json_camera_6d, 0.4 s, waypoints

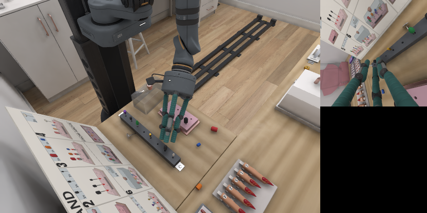R 23 95 570, -21 98 -1, -76 -16 63, 26. Base. Camera 577, -4 -63 -78
{"arm": {"position": [0.023, 0.095, 0.570], "rotation": [-0.613, -0.136, -0.779, -0.763, -0.156, 0.627], "gripper": 0.026}, "base": [0.000, 0.000, 0.000]}

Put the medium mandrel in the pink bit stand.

{"arm": {"position": [0.022, 0.097, 0.570], "rotation": [-0.614, -0.137, -0.777, -0.762, -0.153, 0.629], "gripper": 0.026}, "base": [0.000, 0.000, 0.000]}
